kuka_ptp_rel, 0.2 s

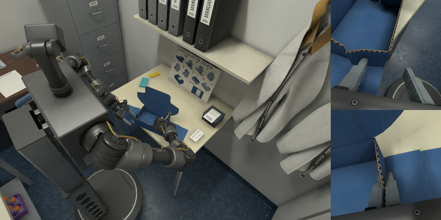R joints 49 22 -89 90 -22 -52 91, 552 -50 25, 57 25 -79, 40 -92 0, 2. L joints 47 48 -109 115 5 -24 -130, 379 126 43, 35 -65 -67, -88 -48 1, 66. Torso joints 853. Base. Camera -15 -596 1138, 45 45 -77, 75 -65 5

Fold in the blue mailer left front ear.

R: PTP_REL {A1 -0.01, A2 -0.03, A3 -0.03, A4 -0.06, A5 0.04, A6 0.03, A7 -0.03}
R: GRIP(0.3)
L: PTP_REL {A1 1.38, A2 -2.94, A3 -0.58, A4 -1.51, A5 -0.47, A6 -1.08, A7 2.00}
L: GRIP(65.7)
